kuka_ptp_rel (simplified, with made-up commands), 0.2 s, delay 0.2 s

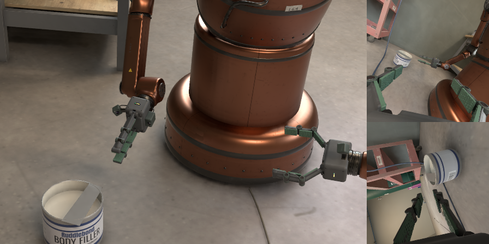R joints -18 17 -7 80 -141 -42 -102, 377 -380 205, 93 -27 -26, -25 7 -97, 34. L joints 28 33 -21 90 115 -81 97, 466 54 319, -30 -95 -11, -92 26 29, 138. Torso joints 17. Camera 1777 -224 1271, -83 1 -56, -3 100 7

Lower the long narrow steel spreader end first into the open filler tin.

R: PTP_REL {A1 2.36, A2 0.04, A3 -0.16, A4 -3.89, A5 -0.61, A6 -1.25, A7 1.35}
